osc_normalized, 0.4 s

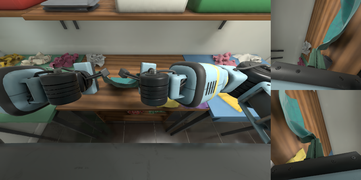R 504 -34 970, 82 6 -57, 57 -9 82, 2. L 504 171 971, 82 -5 -57, -58 -9 -81, 1. Base. Head 0 54. Camera 197 0 1271, 58 0 -81, 0 -100 0

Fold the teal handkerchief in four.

[-0.025, -0.046, 0.162, 0.001, 0.110, 0.014, 0.92, -0.025, -0.024, 0.161, 0.000, 0.113, -0.013, 1.00, 0.000, 0.000, 0.000, 0.000, 0.000]
